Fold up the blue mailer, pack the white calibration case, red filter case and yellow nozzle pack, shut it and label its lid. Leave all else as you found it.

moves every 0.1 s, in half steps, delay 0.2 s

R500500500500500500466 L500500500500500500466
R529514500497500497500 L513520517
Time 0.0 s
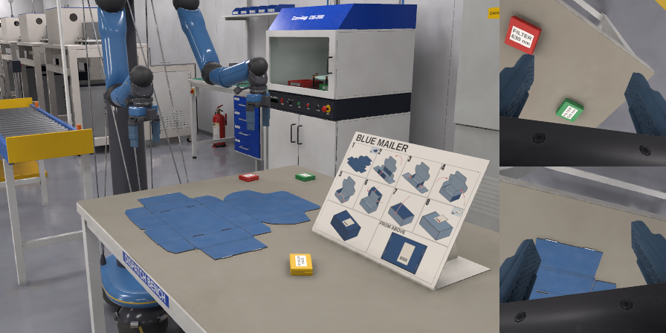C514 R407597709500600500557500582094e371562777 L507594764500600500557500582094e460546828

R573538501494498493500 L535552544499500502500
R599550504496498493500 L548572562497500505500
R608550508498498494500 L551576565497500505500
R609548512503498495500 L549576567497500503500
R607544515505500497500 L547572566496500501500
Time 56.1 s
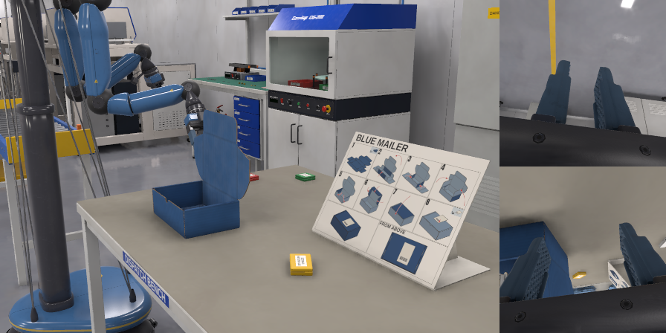C514 R464602710529582450586500550072e367562734 L404579852530594516452501588027e318562828

B543496500
B542496500
B541496500
B541497500
B540497500
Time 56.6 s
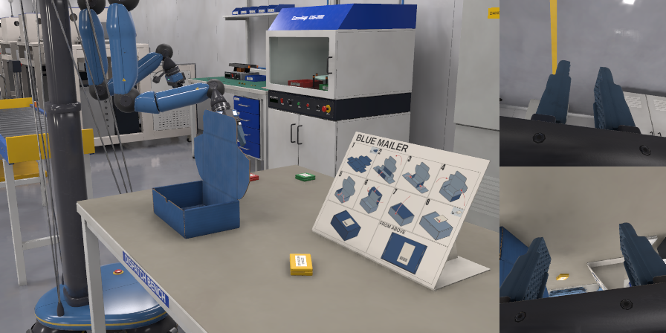C514 R486602720529582450586500550072e389562744 L426580862530594516452501588027e339562838

B539496500
B538496500
B537497500
B536497500
B535497500
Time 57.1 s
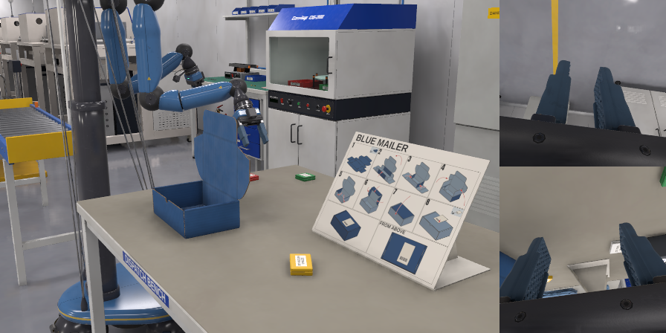C514 R506602729529582450586500550072e409562753 L446580872530594516452501588027e360562847

B533497500
B531497500
B529497500
B528498500
B526498500
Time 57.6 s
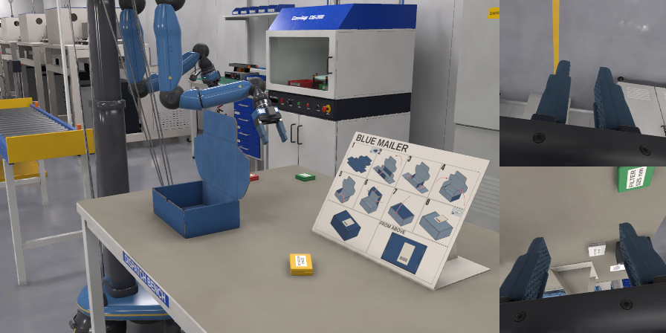C514 R523602737529582450586500550072e427562761 L463580880529594516452501588027e377562855

B524498500
B521498500
B519498500
B517498500
B516499500
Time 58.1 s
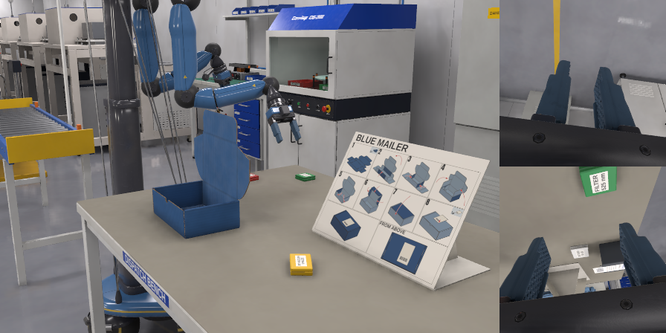C514 R537602744529582450586500550072e441562768 L477580886529594516452501588027e392562862

B513499500
B510499500
B508499500
B506500500
hold
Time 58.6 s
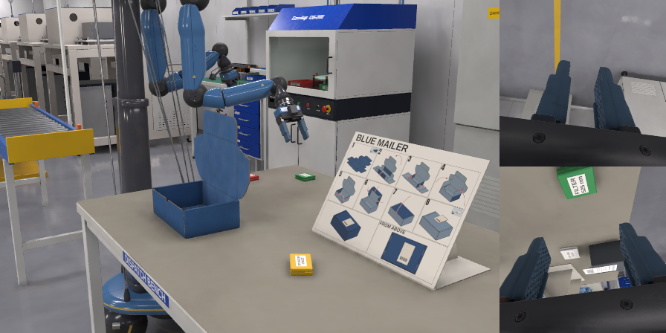C514 R543602747529582450586500550072e447562771 L483580889529594516452501588027e397562865

B501500500
hold
hold
hold
hold
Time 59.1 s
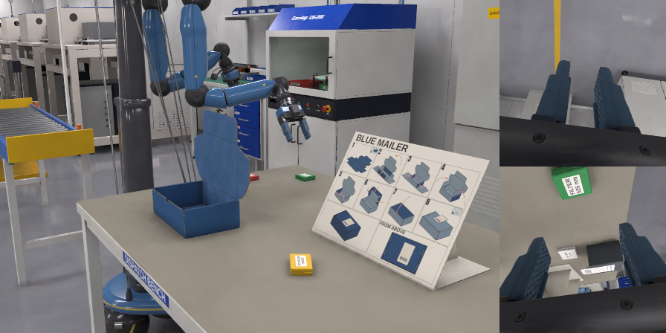C514 R545602747529582450586500550072e448562771 L485579890530594516452501588027e399562865

R500506500e500508500 L500506500e500508500
R500520500e500522500 L500520500e500522500
R500536500e500536500 L500536500e500536500
R500548500e500542500 L500548500e496542499
R500550500e498542501 L500552500e494542500
